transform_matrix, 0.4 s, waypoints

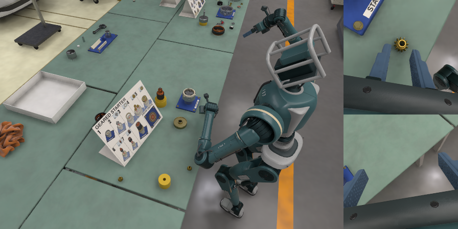R 421 -384 424, 66 -10 -74, -16 -99 -1, 110. L 416 42 50, 36 -47 -81, -79 -61 0, 30. Base. Camera -52 955 1171, 42 -50 -75, -77 -64 0
right matrix: 0.731 -0.161 0.663 0.421 -0.123 -0.987 -0.103 -0.384 0.671 -0.006 -0.741 0.424; gripper: 0.110
left matrix: 0.496 -0.790 0.360 0.416 -0.636 -0.613 -0.469 0.042 0.591 0.004 -0.806 0.050; gripper: 0.030
base: 0.000 0.000 0.000

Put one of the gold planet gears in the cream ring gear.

left matrix: 0.504 -0.788 0.355 0.431 -0.634 -0.616 -0.467 0.022 0.586 0.011 -0.810 0.031
